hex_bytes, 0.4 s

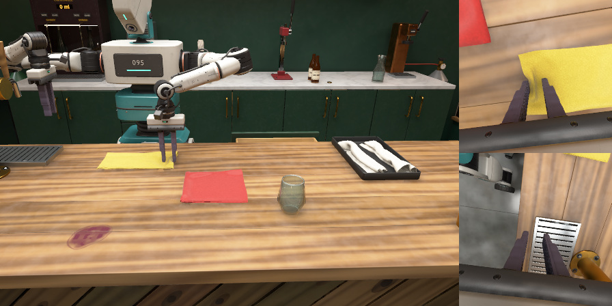R -689 382 1254, 0 100 0, 4 0 -100, 30. L -223 529 1148, 0 100 0, -100 0 -4, 27. Base. Camera 1463, 0 40 91, 100 -1 0

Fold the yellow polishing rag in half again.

800800800800800800C438068627FE7ED809802DDB800800800
